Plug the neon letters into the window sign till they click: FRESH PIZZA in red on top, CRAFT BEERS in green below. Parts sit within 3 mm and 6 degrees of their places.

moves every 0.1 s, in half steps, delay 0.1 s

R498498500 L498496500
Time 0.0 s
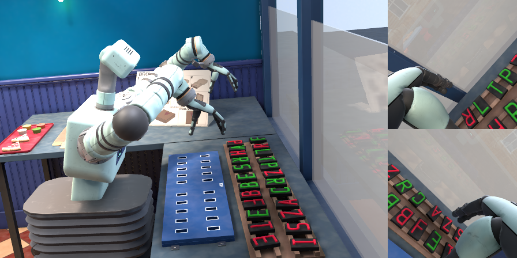C517 R499618606500600500600500496081t513490603i518589604m503590605e451586537 L519610709500600500400500504080t513510603i518411604m503410605e463597770

R496492500 L496492500
R496480500500500498500e498488502 L494480500e492478498
R494464500e494472502 L494464500500500498500e486458498
R492452500e492460504 L492450500e484448496
R492450500e492458504 L492448500e488450494
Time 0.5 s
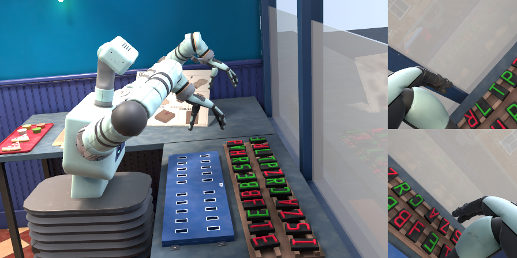C517 R499613606501600500600499495081t513490603i518589604m503590605e450583537 L518605709501600500400501504080t513510603i518411604m503410605e461592770

R496456500e494462504 L496456498e492456494
R502460498e494462504 L500460498e494458494
R502462498e492460504 L502462500e492458496
R498460500e492460504 L500460500e492458496
R496462500e494462504 L496462500e494460496
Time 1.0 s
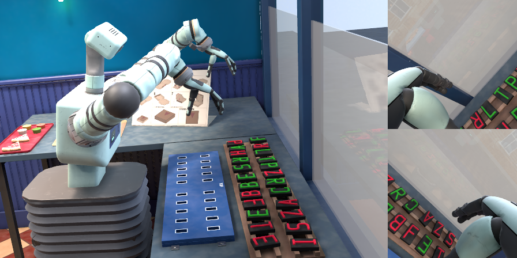C517 R499601606500600500600500496081t513490603i518589604m503590605e447571539 L518593709501600500400501504080t513510603i518411604m503410605e458579769

R498458500e494458504 L496458500e494458496
R498456500e492456504 L498456500e492454496
R498460500e494458504 L500460500e494456496
R500460500e494458504 L500458498e494456494
R502460500e494458504 L500460498e496456494
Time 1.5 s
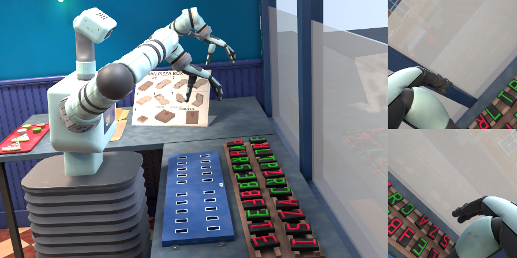C517 R499590606500600500600500496081t513490603i518589604m503590605e444559539 L518582709501600500400501504080t513510603i518411604m503410605e455566768

R500460498e494460504 L500462500e496458496
R500462498e496460504 L500464500e496458496
R498472500500500500500e498462502 L500470500500500500500e496462498
R498484500e500476502 Le496476496
R500496500
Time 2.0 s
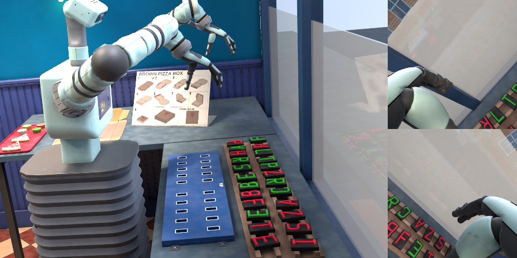C517 R499581606500600500600500496081t513490603i518589604m503590605e442548540 L519573709500600500400500505080t513510603i518411604m503410605e453554767

hold
R500494500500500500500
hold
L496494500500500500500
E499507
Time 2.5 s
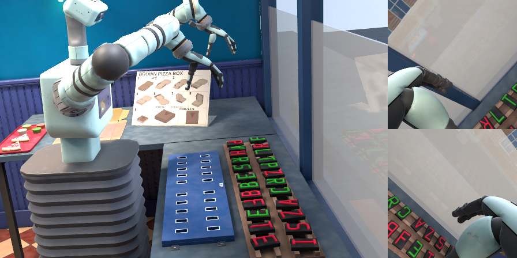C517 R500582606500600500600500496081t513490603i518589604m503590605e443547540 L519574709500600500400500505080t513510603i518411604m503410605e453554767

E497527
E494551
E492564
E493555
hold
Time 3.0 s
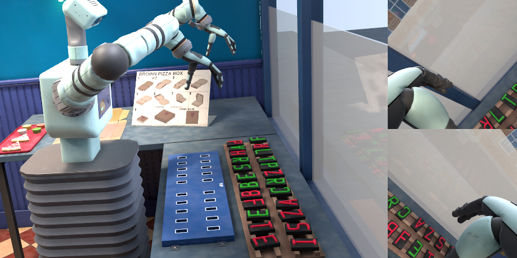C517 R500581606500600500600500495081t513490603i518589604m503590605e442547540 L519574709500600500400500505080t513510603i518411604m503410605e453553767

hold
hold
hold
hold
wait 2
B504498503
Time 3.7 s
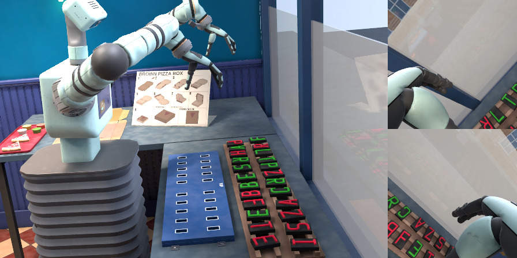C517 R500581606500600500600500495081t513490603i518589604m503590605e442547540 L519574709500600500400500505080t513510603i518411604m503410605e453553767

B514491511
B524485519
B528483522
B523486518
hold
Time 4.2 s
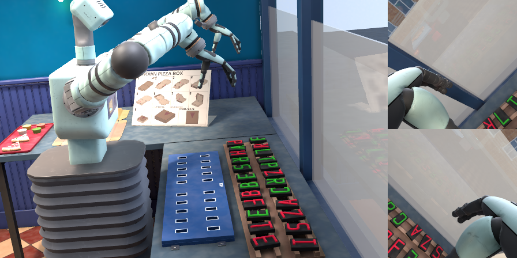C517 R512582605500600500600500501081t513490603i518589604m503590605e456547537 L526574709500600500400500499080t513510603i518411604m503410605e456554764

hold
hold
hold
L500498500
hold
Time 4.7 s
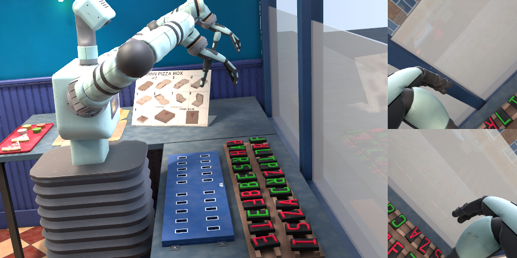C517 R511580607501600500600499502081t513490603i518589604m503590605e460547536 L523572711501600499400501498080t513510603i518411604m503410605e456553764

hold
hold
hold
hold
L492496504
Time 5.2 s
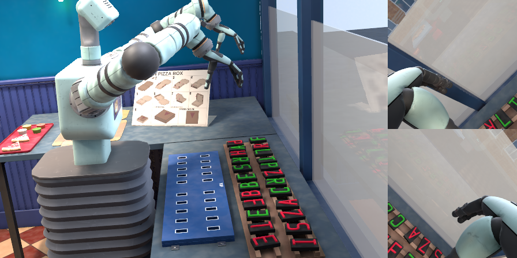C517 R514581605500600500600500502081t513490603i518589604m503590605e461547536 L527574709500600500400500498080t513510603i518411604m503410605e457553764

L502504500500502500500
R504502498 L510514496500504502500
L516528494500508502500e514528500
L518542494500512500500e520550502
L520554498500514498500e522562502
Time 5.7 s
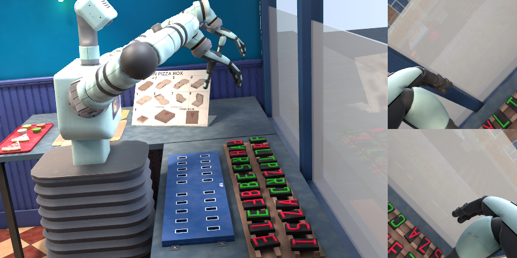C517 R514582605500600500600500502081t513490603i518589604m503590605e461547537 L529578709499600500400499503080t513510603i518411604m503410605e458556764

Re502500502 L520568504498514498500e518572504
L522580508496514500500e514584504
L522592514496514500500e506602506
L520602526494512498500e492616508
L513610540494506496500e476618510
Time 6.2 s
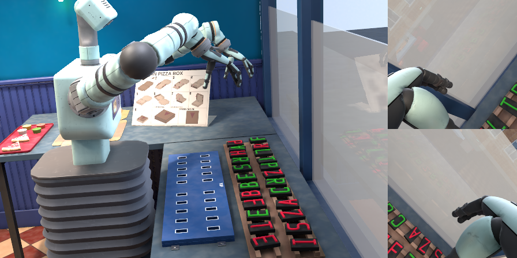C517 R513581606500600500600500502081t513490603i518589604m503590605e461547537 L535600711499600497401500516080t513510603i518411604m503410605e462578765

L503614554496502496500e462616509
R496496500 L491616568498496498500e448616507
L479616580498492498500e436608503
L468614587502490500500e426596501
L460606589504486500500e424580499
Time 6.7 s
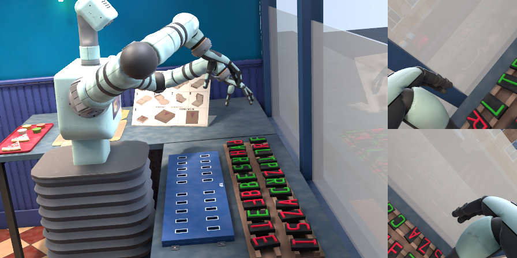C517 R514581606500600500600500502081t513490603i518589604m503590605e461547536 L535632729502600493401503515080t513510603i518411604m503410605e450609768

L454594587506486502500e426566497
L453578579508488504500e434552497
L455562565508488504500e444538495
L463542545506490502500e460524495
L478522526506494502500e476512498
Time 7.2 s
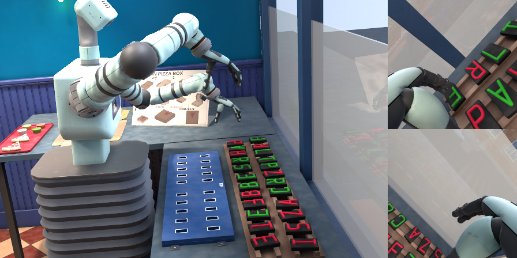C517 R514581606500600500600500502081t513490603i518589604m503590605e461547537 L523655751501600498400501503080t513510603i518411604m503410605e430626767

L490508510
hold
hold
hold
hold
hold
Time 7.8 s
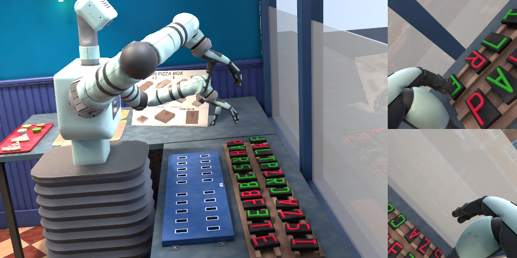C517 R514581606500600500600500502081t513490603i518589604m503590605e461547537 L521657753500600500400500501080t513510603i518411604m503410605e427627767

L498496498
L496494496
hold
hold
L504498500t500499500i500501500m500501500
L512506500t500496501i500502501
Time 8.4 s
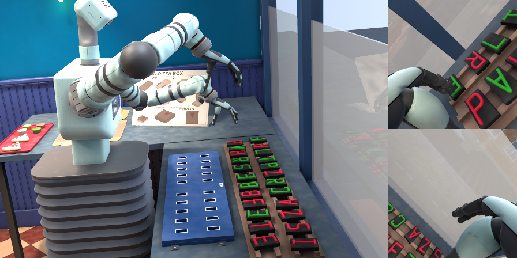C517 R514581606500600500600500502081t513490603i518589604m503590605e461547537 L521657753500600500400500501080t513510603i518411604m503410605e427627767

L524536498t500499500i500501500
L534564499
L534570499500500498500
L530560499t500501500i500499500
L518536500
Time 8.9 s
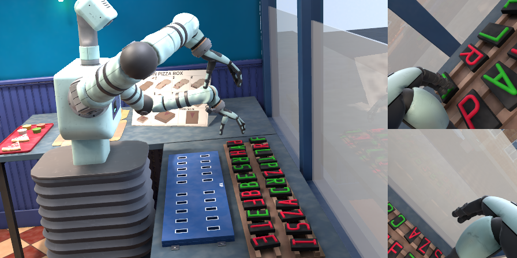C517 R514581606500600500600500502081t513490603i518589604m503590605e461547537 L529670753500600500400500501080t513509603i518413604m503411605e432631762

L508514498
hold
hold
L498498500
hold
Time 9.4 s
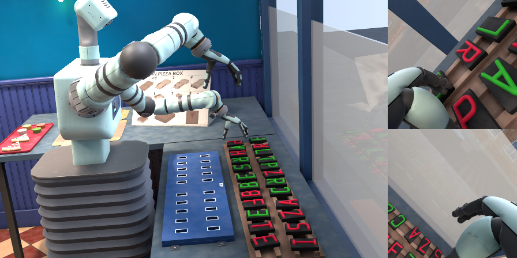C517 R513581606500600500600500502081t513490603i518589604m503590605e461547537 L531674753500600500400500501080t513509604i518412605m503411605e434633759

hold
L498508498
L498518498
L498520500
L498518500
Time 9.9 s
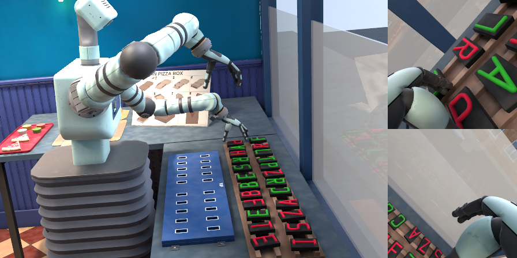C517 R514581606500600500600500502081t513490603i518589604m503590605e461547537 L531677753500600500400500501080t513509604i518412605m503411605e434634758

L498514500
L498506498
hold
L498498500
hold
hold
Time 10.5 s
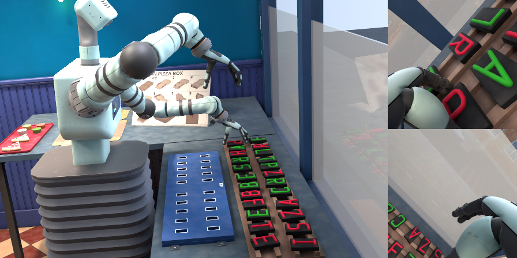C517 R514581606500600500600500502081t513490603i518589604m503590605e461547537 L531681753500600500400500501080t513509604i518412605m503411605e434635757

L498498498t500497501i500503501m500503500
L496500498t500492501i500508501m500508500
Lt500488501i500512501m500512500
Lt500489500i500511500m500512500
Lt500494501i500502501m500501500
L500492498t501475502i499511502m500504500
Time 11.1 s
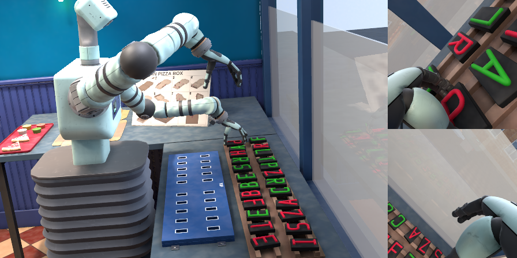C517 R514581606500600500600500502081t513490603i518589604m503590605e461547537 L531681753500600500400500501070t513503604i518421605m504421605e434635757

L500482498t502459498i499523501m500509500
L498470496t502457495i499528500m500513499
L492456484t502458494i499530499m500516499
L489450468
L479458434e494512490
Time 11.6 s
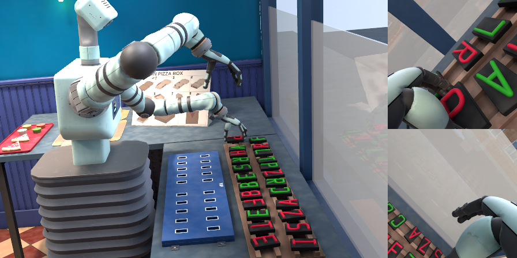C517 R514581606500600500600500502081t513490603i518589604m503590605e461547537 L530674751500600500400500501068t513499606i517419606m503419605e434634759

L472472401
L466486385
L466494381
L466496381
L466496381500498502500
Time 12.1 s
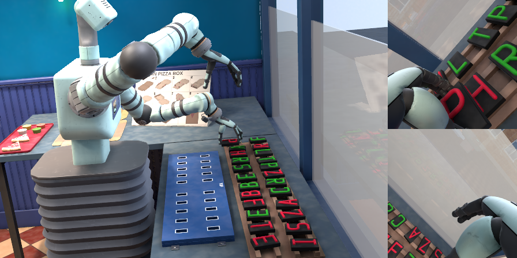C517 R514581606500600500600500502081t513490603i518589604m503590605e461547537 L522670723501600500400501501067t513500606i517420606m503419605e432640752

L466498383
L466496383
L464496381498500500500
L464498381t501458494i500529499
L466498383
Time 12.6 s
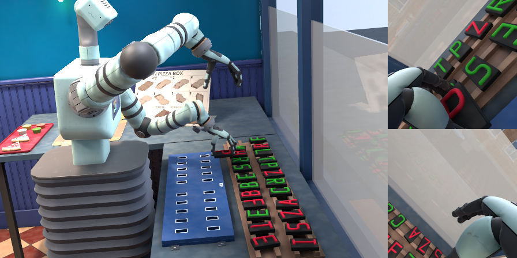C517 R514581606500600500600500502081t513490603i518589604m503590605e461547537 L513669691500600500400500500067t513500606i517420606m503419605e434650735

L466496383e509518418
L466496383e527502440
L466498383e549488461
L466500385498498500500e559480463
L466504389e543486445
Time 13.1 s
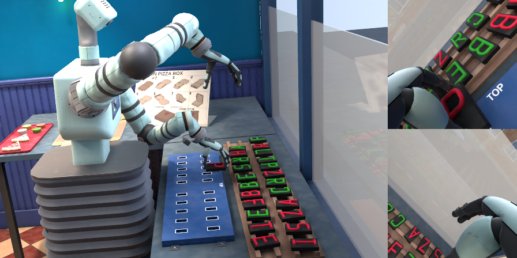C517 R514581605500600500600500502081t513490603i518589604m503590605e461547537 L504670658500600500400500499067t512500606i518420606m503419605e440652717

L468508399e519494432
L473510416e505496436
L481510446e501496458
L488508472e502496480
hold
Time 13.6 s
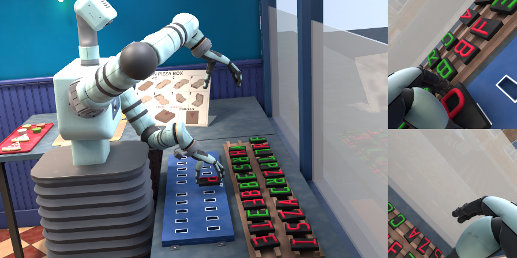C517 R513581605500600500600500502081t513490603i518589604m503590605e461547537 L498673636500600500400500498067t512500606i518420606m503419605e445650702

hold
L500498504500500500500
L498498502
hold
L496510502500498500500
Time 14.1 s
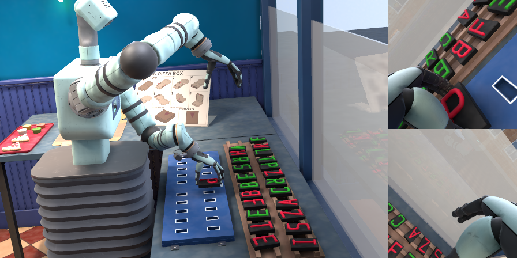C517 R514581605500600500600500502081t513490603i518589604m503590605e461547537 L498673635500600500400500499067t512500606i518420606m503419605e445650701

L496522504
L498520504
L498516504
L498512502
L498510502
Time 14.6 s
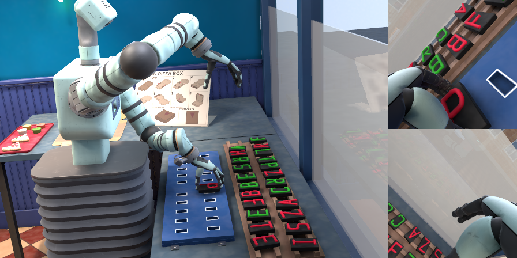C517 R514581605500600500600500502081t513490603i518589604m503590605e461547537 L497679636500600500400500498067t512500606i518420606m503419605e444650702

L498510502
L498510502
L498512502
L498516502
L498518502
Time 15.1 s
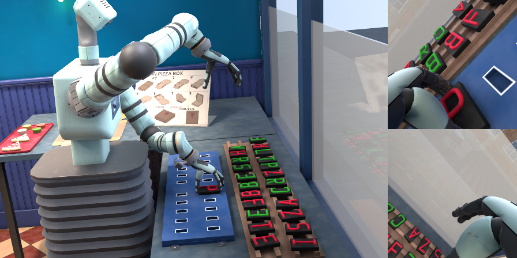C517 R513581605500600500600500502081t513490603i518589604m503590605e461547537 L497681635500600500400500498067t512499605i517420606m503419605e444650703

L498520502t503457493i499528499m500515499
hold
hold
hold
L498508502502500500500t502478500i500514501m501508500e506498504
L498500502t501500500i501500500m500501500
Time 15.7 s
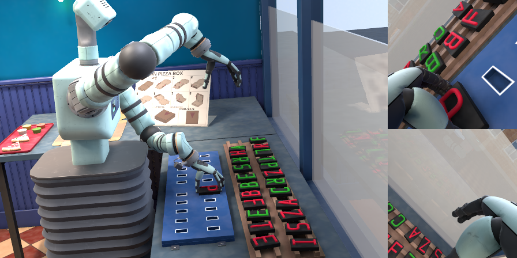C517 R513581605500600500600500502081t513490603i518589604m503590605e461547537 L497681635501600500400501498067t511499605i517420606m503419605e445650703

L498496502500500500500t500501500i500499500m500499500
L498492502t500501500i500499500m500498500
L496482502t500501500i500498500m500498500
L498472502t500501500i500498500m500497500
L510464502t500502500i500497500m500497500
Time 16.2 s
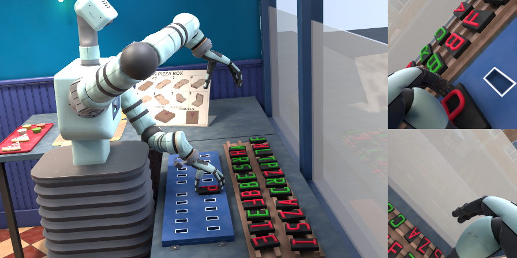C517 R514582605500600500600500502081t513490603i518589604m503590605e461547537 L497679635501600500400501498073t511503605i517417606m503417605e445650703

L528460502t501504499m500496500
L560468505t501504499i500498499e544474493
L586480507500502500500t501504499m501498500e564462499
L598490510i501497499e570456501
L600498510500502500500e566452499
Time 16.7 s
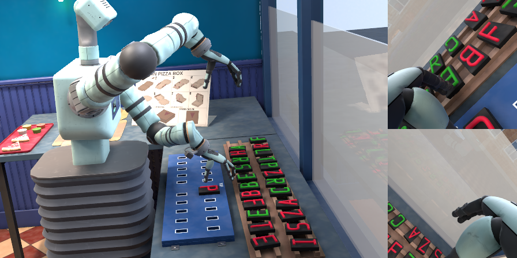C517 R514581605500600500600500502081t513490603i518589604m503590605e461547537 L510672636500600500400500498080t512507604i517416606m503412605e453645700

L590502510e556452497
L574504507t501500500
L548506507
L524506504
L508502504
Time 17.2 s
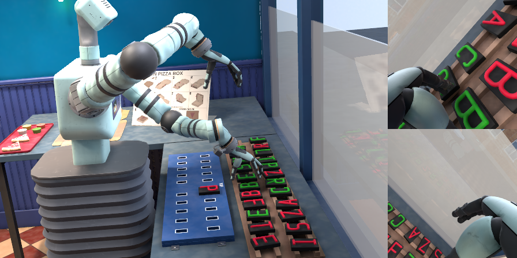C517 R514581605500600500600500502081t513490603i518589604m503590605e461547537 L532673637500600501400500499080t513509604i518414605m504412605e466635699

L500498502
hold
L498498502500502500500
hold
hold
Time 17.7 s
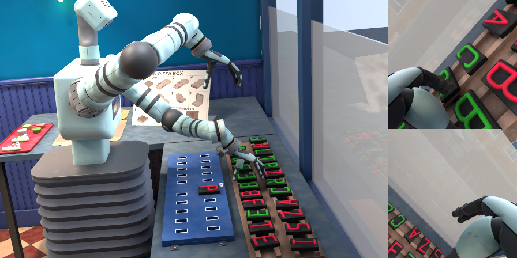C517 R514581605500600500600500502081t513490603i518589604m503590605e461547537 L533674638500600501400500500080t513509604i518414605m504412605e467634699

hold
hold
hold
L498498504
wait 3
L496508500498500500500
L496518500
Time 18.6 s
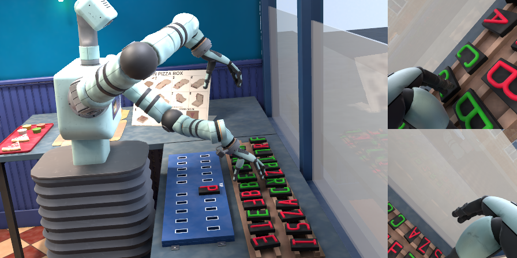C517 R514581605500600500600500502081t513490603i518589604m503590605e461547537 L533674638500600501400500500080t513509604i518413605m504412605e467634699

L498520500
L498518500
L498512502
L498506502
L498502502
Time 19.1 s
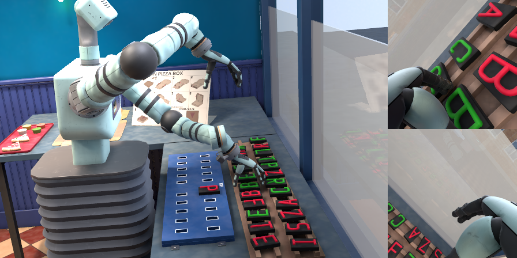C517 R514581605500600500600500502081t513490603i518589604m503590605e461547537 L533680638500600500400500500080t513509604i518413605m504412605e466635699

hold
hold
hold
L498498504t500491501i500505500m500506500
L498500504t500486501i500510500m500512500
Li500510500m500513501
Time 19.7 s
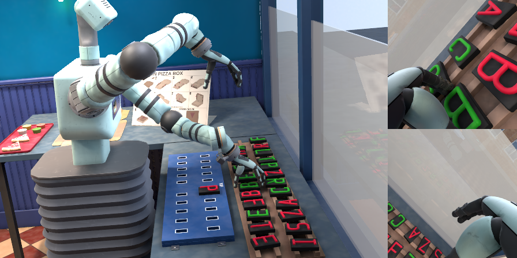C517 R514581605500600500600500502081t513490603i518589604m503590605e461547537 L533680638500600500400500500080t513507604i518415606m504413605e466635699

L498498502t500499500i500501499m500500501
Lt500483502i500504502m500502501
L498494502t501466498i499515503m500509499
L498484502t503455493i499527501m500515498
L498472502t503459493m500517498
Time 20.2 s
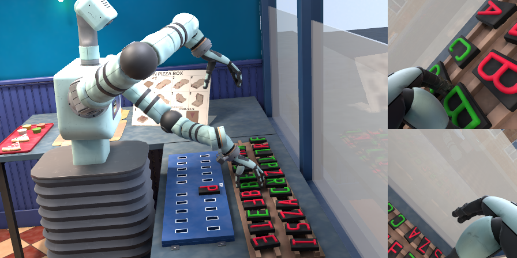C517 R514581605500600500600500502081t513490603i518589604m503590605e461547537 L533680638500600500400500500068t513499605i518418606m504418605e466635699

L492458502500510500500t503459492i499529500m500518498
L480452502500526500500e509496532
L464460499500552500500t502458492m500517499e509494556
L450474499500574500500e509492572
L440484501500586502500
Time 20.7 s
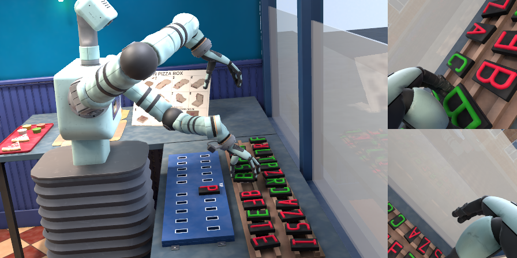C517 R514581605500600500600500502081t513490603i518589604m503590605e461547537 L528670637501600500404500528067t513499605i517419606m503419605e467634706

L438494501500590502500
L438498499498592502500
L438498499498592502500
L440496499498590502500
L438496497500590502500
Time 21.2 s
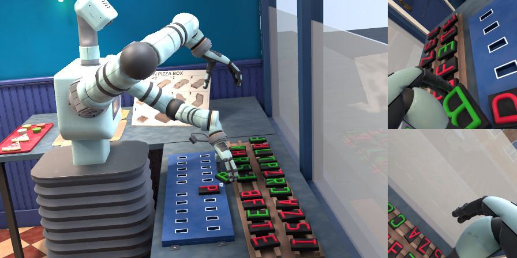C517 R514581605500600500600500502081t513490603i518589604m503590605e461547537 L511670637501600500457500591067t513499605i517419606m503419605e470629723

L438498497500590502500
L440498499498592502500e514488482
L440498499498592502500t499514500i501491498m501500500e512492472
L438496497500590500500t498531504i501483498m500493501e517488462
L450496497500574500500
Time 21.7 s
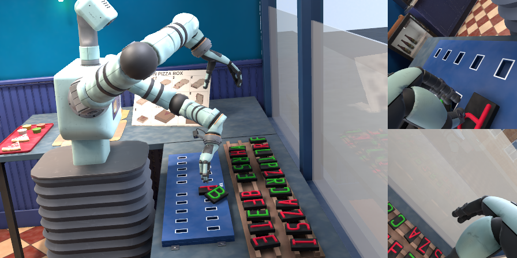C517 R514581605500600500600500502081t513490603i518589604m503590605e461547537 L495670636501600500540500592028t513474603i517436607m504431605e474624722

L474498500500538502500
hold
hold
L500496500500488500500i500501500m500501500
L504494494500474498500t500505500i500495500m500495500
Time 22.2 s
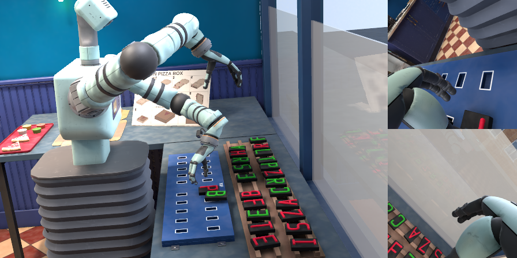C517 R514581605500600500600500502081t513490603i518589604m503590605e461547537 L490670636500600500561500579055t512494604i517427605m503427605e475623718

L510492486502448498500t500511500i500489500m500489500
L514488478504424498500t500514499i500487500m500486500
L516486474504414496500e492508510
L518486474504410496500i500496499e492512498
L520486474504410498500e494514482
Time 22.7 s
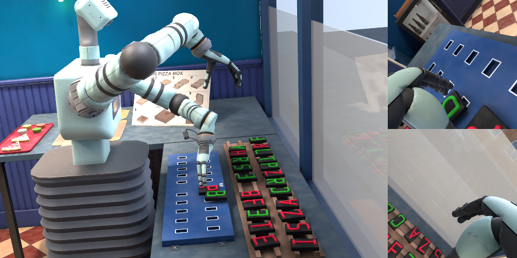C517 R514581605500600500600500502081t513490603i518589604m503590605e461547537 L494667631501600504504496600080t512508604i518413605m503413606e474624721

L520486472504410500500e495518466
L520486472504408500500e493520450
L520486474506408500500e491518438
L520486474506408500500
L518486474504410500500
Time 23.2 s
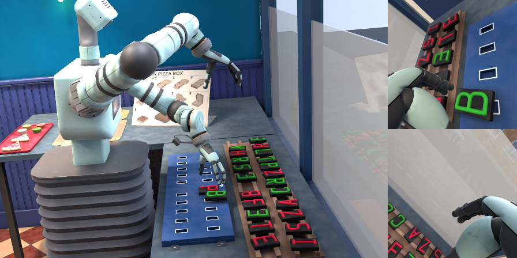C517 R514581605500600500600500502081t513490603i518589604m503590605e461547537 L500665624495600507433492574080t512509603i517416606m503412605e472628711

L516486478504420502500
L514488482504432502500
L508492490502454500500e493496452
L502494496502476498500e502490478
hold
